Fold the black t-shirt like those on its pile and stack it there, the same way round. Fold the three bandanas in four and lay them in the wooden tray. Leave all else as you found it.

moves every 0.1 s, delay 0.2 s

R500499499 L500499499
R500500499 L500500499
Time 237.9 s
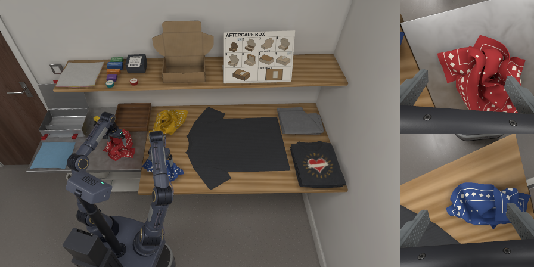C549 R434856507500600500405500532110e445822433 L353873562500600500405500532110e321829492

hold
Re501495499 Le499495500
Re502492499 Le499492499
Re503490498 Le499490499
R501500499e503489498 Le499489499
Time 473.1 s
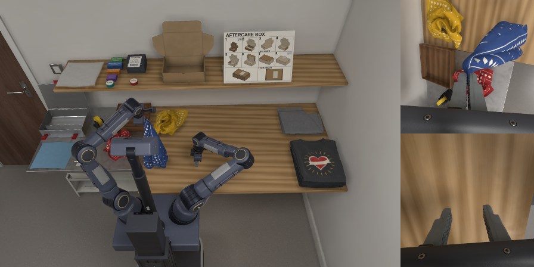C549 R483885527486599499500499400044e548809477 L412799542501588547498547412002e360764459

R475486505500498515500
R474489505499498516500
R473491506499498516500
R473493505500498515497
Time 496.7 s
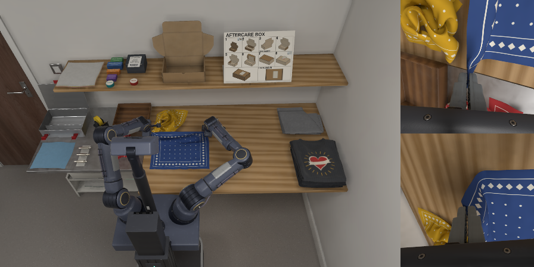C549 R502872578489587548491547412002e549818483 L406872580501588547498547412002e372778495

R499515477502500500500e509502484 L499516477502500500500
R499516477502500500500e508502485 L499516478502500500500
R499517478502500500500e508504486 L499517478502500500500
R500517479502500500500 L500519478502500500500
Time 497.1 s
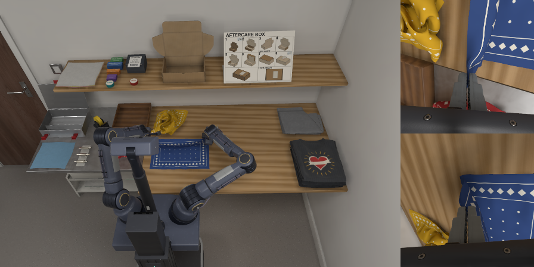C549 R503879568489587549491548413002e553818475 L406878570501588548498548412002e375775491

R500517479502501500500 L500519478503500500500e543497492
R499517479502501500500 L499518479e558500489
R499518479503500500500 L499519478502500500500
R499518480 L499518480502500501500
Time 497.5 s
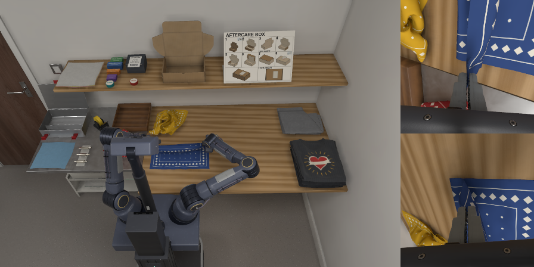C549 R502886559490585552491551414002e556819469 L406886561501586551498551414002e386773488

R499519480502500500500 L498518480503499501500
R499519480502500500500 L498519480503499500500e559525489
R499519480502501500500 L498518481503500500500e543525494
R498518481502501500500 L498519482503500500500e534524498
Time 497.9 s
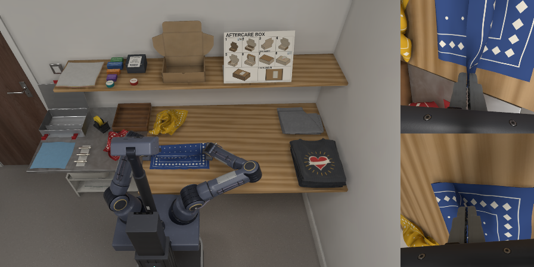C549 R502894551490583554491554416002e559822464 L406895553501585553498553415002e416778482

R498519481503500500500 L499519482
R499518483 L499517484502500500500e523522500
R499514486502500500500 L499515486502500500500e516518502
R499510490 L498511490e510513503
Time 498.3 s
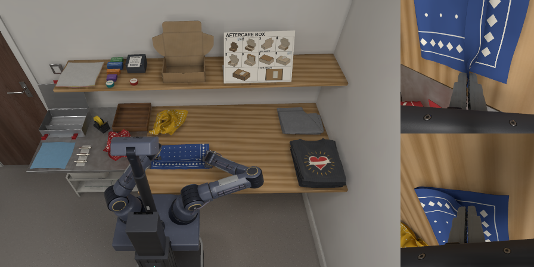C549 R502903543490581557490556418002e562829459 L405903545501582557498557418002e432788479

R499507493 L498507492501500500500e505508503
R500503496501500499500 L499504496e501504502
Le500502501
R499499499
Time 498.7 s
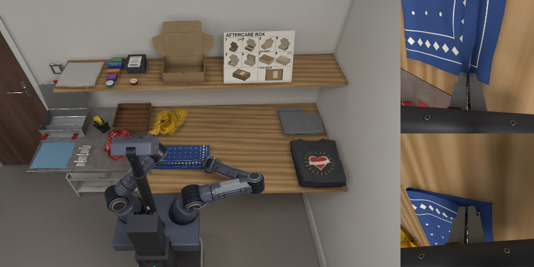C549 R502908539490580559490558419002e563835456 L405908541501581558498558419002e437794480

hold
hold
R499499498501501500500 L500499498502500499500
R499500498502501500500 L500499497503500499500e505504498
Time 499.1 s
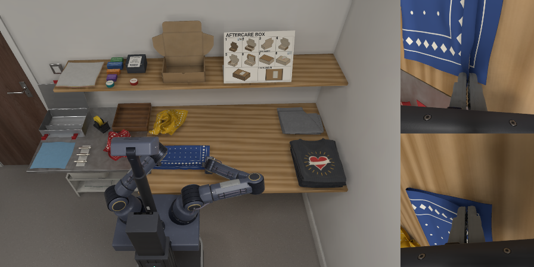C549 R502908538490580559490559419002e563836455 L405908541501581558498558419002e437794480

R500500497504501499500 L500500496505500500500e508508497
R500500496506501498500 L500500496506500500500e513512495
R500500495507501498500 L500500496507500500500
R500500496506501499500 L499500496507500500500
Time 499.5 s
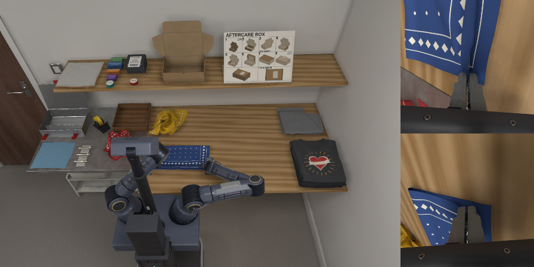C549 R502908538492577563490562422002e564838454 L405908540501578562498562422002e439796480

R499499497505500499500 L499499497506500500500
R499499497504500499500 L499499497504500500500
hold
R499499499
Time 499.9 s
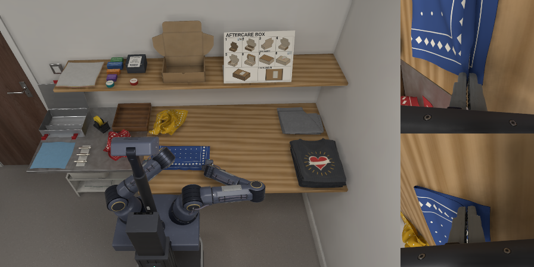C549 R502908536494572569491568428002e565845449 L405908538501572569498569428002e445803476

hold
hold
R499499498500500500505 L499499499500500499510
R499498497500500500510 L499499498
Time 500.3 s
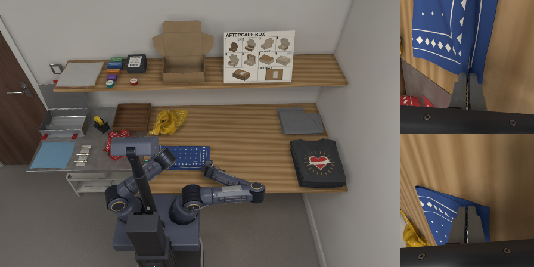C549 R502909536494572570491569428002e565847448 L405908538501572569498569428002e446804476

R499498496 L498499496
R500497495500500500511 L499498495501501500511
R500498493 L499498494
R500498493500500500503 L499498493500500500500
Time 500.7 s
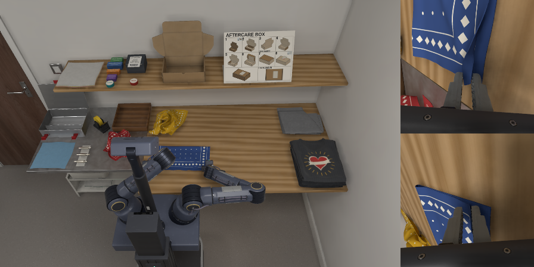C549 R502908535494571570491569428014e565846448 L405908538502572569499570428015e446803476

R499498493 L499497492
R499498492 L499497492500500500503
R499497492 L499497492
R499496493 L499497492e503500493
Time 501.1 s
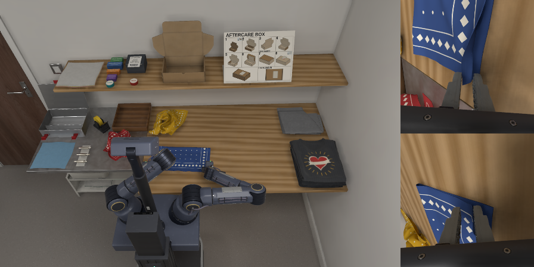C549 R502907533494572570491569428017e565845445 L405907535502572570498570428018e446803474

R499496493 L499497493e503499492
R499496492500500500504 L499497493e502498493
R499495493 L499496493e500497494
R499495493 L499496493500500500503e501497494
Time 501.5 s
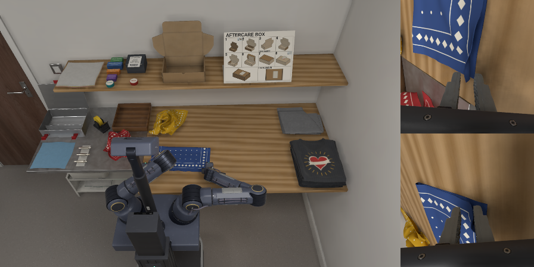C549 R502906530494572569491569428017e565844443 L405906532502572570498570428018e447803472

R499496494 L499497494
R499496495 L499497495
R499497496 L499498496
R499498497 L499498497
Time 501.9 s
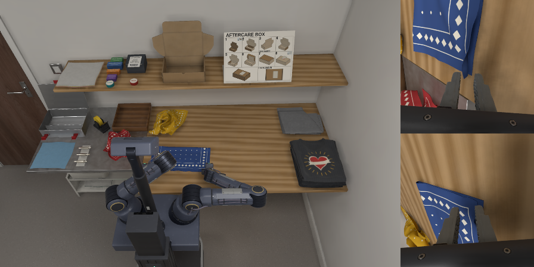C549 R502905527494572569490569428021e565842440 L405905529502572570498570428018e448801469

hold
hold
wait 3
R500496500499499498500 L500496499498501500500
R500492501497498497503 L501492499497502501503
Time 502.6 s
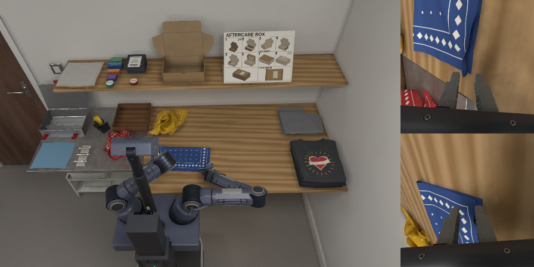C549 R502904526494572569490569428021e565841439 L405904529502572570498570428021e447801468

R499487502494497495500 L501488499494503502500
R498483503492496494506 L501484498492504503506
R498480505490494492500e486446524 L502481497490505504500
R497478507489493491503e480443525 L505479497488506505503
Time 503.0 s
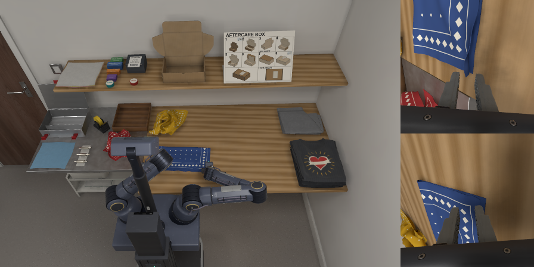C549 R502901527495575566495566425021e564832444 L406901528503575566495566425021e442793468

R496481508488493491500e477450525 L506482497488506505500
R496485509488492491500 L506486497488506505500
R495490511490490492500 L507490498490509505500
R493493513492487494505 L509492499492513505505
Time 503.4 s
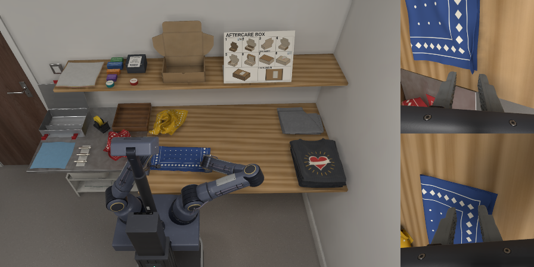C549 R501893530499585553510552415030e556810455 L408893527502585552484552416030e421774464

R491495516492485495500 L512495499493515505500
R490495518492485496500 L515495500494514505500
R487495520493486496500 L517496501494514505500
R485495521493485495504 L519496502493515505504
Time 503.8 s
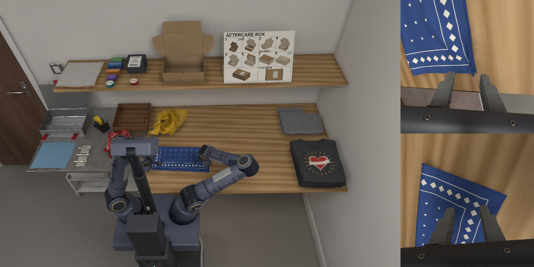C549 R499890536500592540530539413035e551804464 L412890527503591541466539414035e401767469

R483497522493485495500e491514535 L519496503493515504500e476505522
R483497523493486495503e489515535 L520496503494514504503e483506521
R482497522493486495500 L520498503494514505500e492508520
R482497521493486495500 L520499503493514505500e498509519
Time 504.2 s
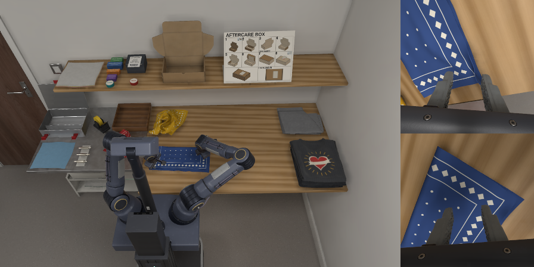C549 R493888546498596530551526418039e548808477 L420889528503595531445528421039e391767476

R481498519493485495500 L520498503493515504500
R481499517493485496504 L519499503493515504504
R480499515495485497500 L518500503495515504500
R481501513496486498500 L517502503496515502500
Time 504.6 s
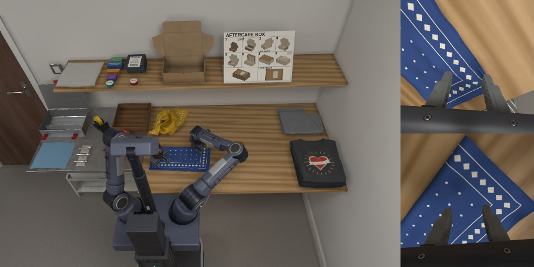C549 R486888555500598518569514429042e541813491 L429888530502598521428516432042e389771484

R481503513497486499500 L517504502497516502500
R480506513497485499504 L517506503497517502504
R480508512496485499500 L517508503497517501500
R480509512496485499500e482519520 L516510504497517501500
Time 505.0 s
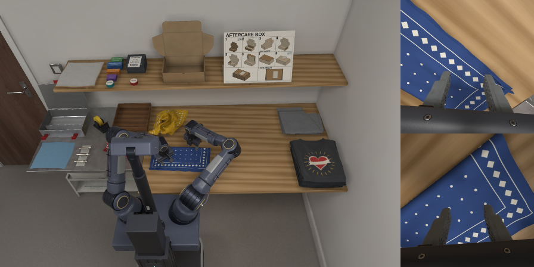C549 R478889562499599511583507445046e534817502 L437889531501599514414508450046e391775491

R478511512497485500500 L516512504498517501500
R478513511497485500504 L516513504498516501504
R478514510497485499500 L516514504497516502500
R477515510497486499500 L517515505497516502500
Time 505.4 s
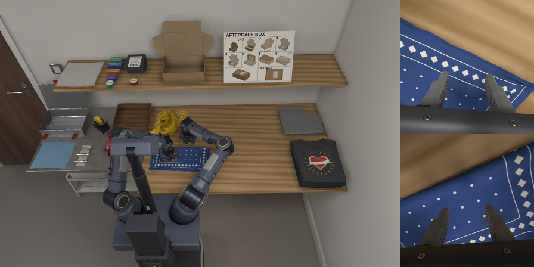C549 R469893568498600505594503465050e526824510 L444893533502600509404504473050e394781498

R479515509497487499500 L515515504498515501500
R483512506497489499500 L512513503498512501500
R487508503498492500500 L508509502499509501500
R491506502499495500500 L506506501499506500500
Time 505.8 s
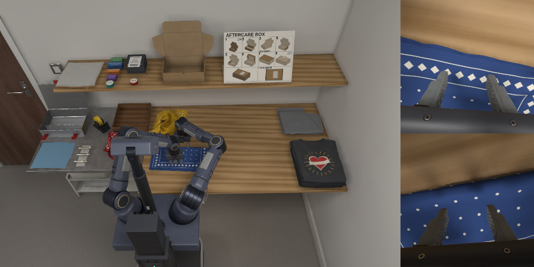C549 R460900572499600499599501485054e515830518 L451900535501600505400501496054e399789504

R495503501
L500500499500501500500
R499499499501500500500
hold
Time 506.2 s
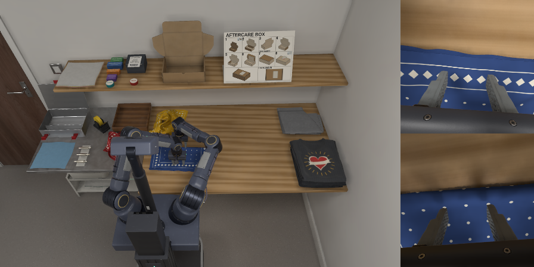C549 R457903574500600496600500494054e511833520 L454903536500600503400500506054e401793507

hold
R500500499 L499501499
R500502499 L499502499
R500504499 L499504499
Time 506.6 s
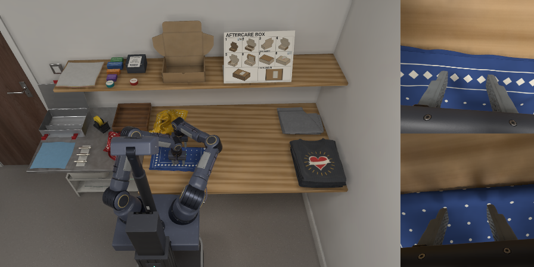C549 R456903574500600497600500494054e511833520 L454903536500600503400500506054e401793507

R500506499 L500506499
R500508499 L500509499
R499509498 L500509499
R499509498e500509501 L499508499
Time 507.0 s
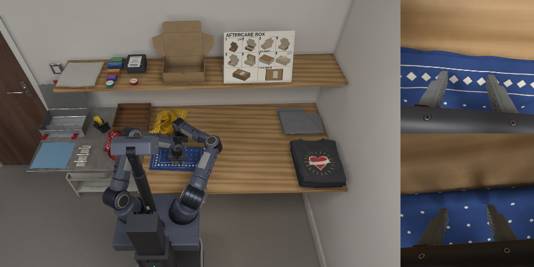C549 R457905574500600497600500494054e511834520 L454905536500600503400500506054e402794507

R500508498 L499507499
R500505499 L499506500
R499502499 L499503500
R499501499
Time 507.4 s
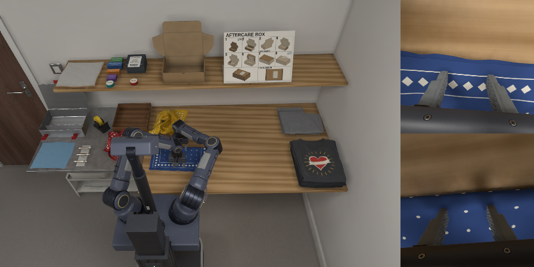C549 R457909573500600497600500493054e511836520 L454909536500600503400500506054e403796508

L500500499
hold
hold
L499499499
